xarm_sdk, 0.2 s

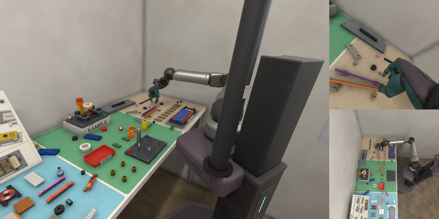R 646 -6 65, -1 0 -100, 95 31 -1, 12, tips 15 26 124, 15 63 125, 6 44 73, -10 40 66, -21 40 59. Base. Camera -301 518 487, 77 -50 -41, -52 -85 6
arm.set_servo_cartesian([646.1, -5.7, 65.0, -179.7, -0.1, 108.3])
arm.set_gripper_position(111)
arm.move_thumb(15.4, 26.1, 123.9)
arm.move_index(15.5, 63.3, 124.8)
arm.move_middle(6.3, 43.9, 73.4)
arm.move_ring(-9.8, 40.1, 65.6)
arm.move_little(-21.2, 39.6, 59.1)
base.move(0.0, 0.0, 0.0)

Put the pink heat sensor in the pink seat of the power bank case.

arm.set_servo_cartesian([696.7, 34.7, 63.1, -179.8, 0.3, 103.8])
arm.set_gripper_position(94)
arm.move_thumb(15.4, 27.1, 123.9)
arm.move_index(15.5, 62.3, 124.8)
arm.move_middle(6.3, 43.9, 74.2)
arm.move_ring(-9.5, 40.3, 65.8)
arm.move_little(-21.0, 39.9, 59.5)
base.move(0.0, -0.1, 0.0)
